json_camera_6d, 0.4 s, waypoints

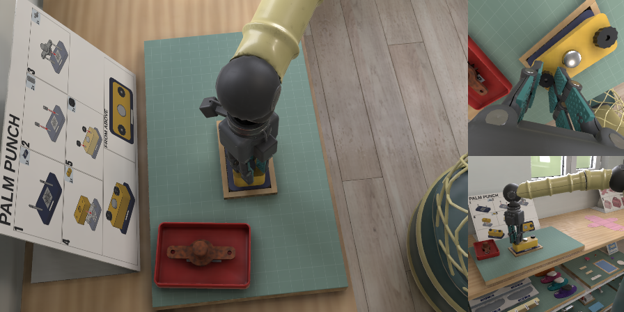R 26 13 957, 3 45 89, 76 -59 28, 22. Camera 964, -3 -45 -89
{"arm": {"position": [0.026, 0.013, 0.957], "rotation": [-0.653, -0.666, 0.360, 0.757, -0.593, 0.276], "gripper": 0.022}}

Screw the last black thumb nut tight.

{"arm": {"position": [0.026, 0.012, 0.957], "rotation": [0.143, -0.885, 0.442, 0.989, 0.116, -0.089], "gripper": 0.014}}
